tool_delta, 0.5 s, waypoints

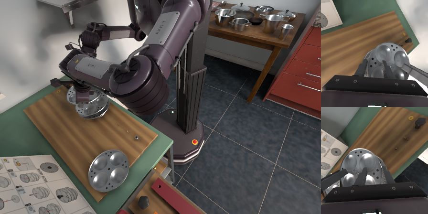R -434 480 597, -42 83 -36, -19 31 93, 43. L -410 481 465, -53 83 17, -20 -31 93, 43. Base. Camera 1460, -7 77 63, 100 9 0

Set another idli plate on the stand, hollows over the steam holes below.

R492505517500500499499 L490495516500501500499 B500500500
